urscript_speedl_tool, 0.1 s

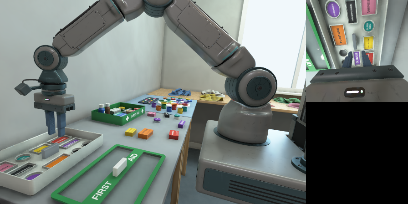R -292 220 515, 0 100 1, -96 0 29, 28. Base. Camera 1097, 1 20 98, 100 -6 0

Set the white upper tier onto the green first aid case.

speedl(in_tool([0.074, -0.011, 0.012, 0.00, 0.00, 0.00]), a=5)
rq_move(190)
set_base([0.000, 0.000, 0.00])
